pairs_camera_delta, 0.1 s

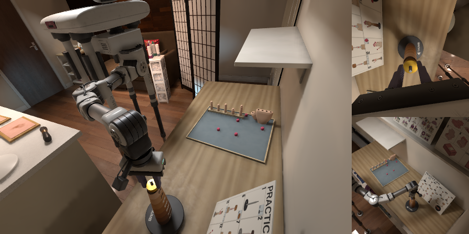R -75 203 492, 14 80 58, -98 3 19, 34. Base. Camera 680, -14 -79 -60

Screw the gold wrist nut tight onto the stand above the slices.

position x=-1 y=-2 z=+1 rotation rx=+3.9 ry=+22.0 rz=+16.1 grip=-34 | base forward=+0 left=+0 turn_left=+0.0
